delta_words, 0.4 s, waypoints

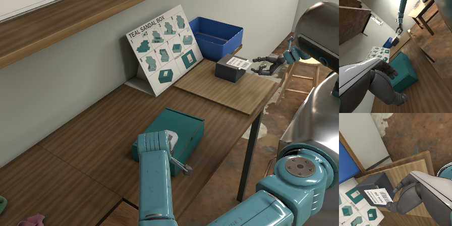R 388 759 1297, -99 0 17, 0 100 0, 17, tips 15 24 124, 15 69 125, 6 44 74. L -16 681 641, -12 98 18, -27 15 -95, 56, tips 15 -11 124, 21 -83 125, 4 -82 125. Base. Camera 853, 0 62 78, 100 1 0

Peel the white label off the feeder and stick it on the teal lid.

R down 9 tipaway 0t500500500i500501500m500500500 L right 0 open 1t500500500m501499500 B500500500
